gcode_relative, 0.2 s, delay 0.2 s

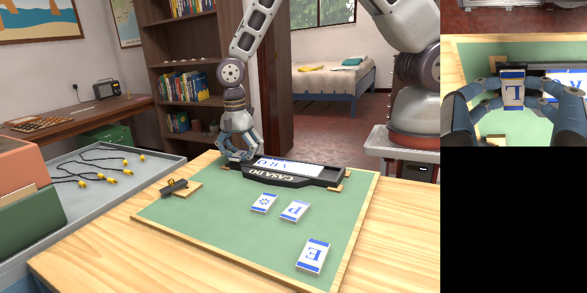R 570 -429 34, 0 0 -100, -1 100 0, 31, tips 18 -24 130, 18 22 129, -18 23 129, -18 -24 130. Base. Camera 1200 -4 369, -73 -58 -36, -58 81 -12

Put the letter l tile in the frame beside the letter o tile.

G91 G1 X0.1 Y0.2 Z-6.3 A0.0 B0.0 C0.0 S16.9
M100 (thumb) 0.0 -6.4 2.6
M100 (index) 0.0 8.8 3.8
M100 (middle) 0.0 9.3 4.3
M100 (ring) 0.0 -10.4 5.1
